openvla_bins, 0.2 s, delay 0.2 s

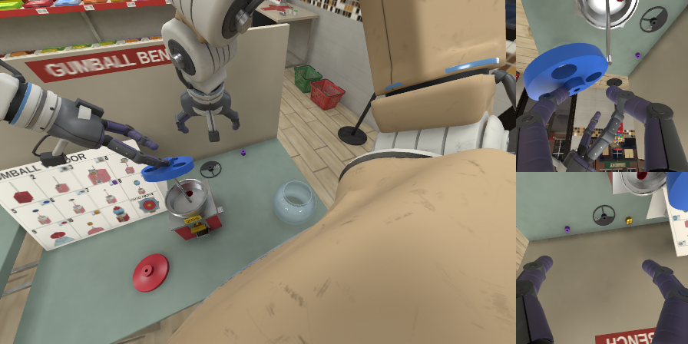R -125 -113 437, -23 19 95, -96 13 -26, 108, tips 0 -67 146, 0 57 147. L -225 -50 372, 46 22 86, -63 -60 49, 44, tips 0 13 144, 0 -48 149. Base. Head -44 53. Camera 665, 0 -60 -80

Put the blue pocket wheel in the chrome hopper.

134 130 128 106 110 136 153 128 132 128 128 122 128 128 128 128 128 128 128 59 128 128 128 128 128 128 128 128 128 128 128
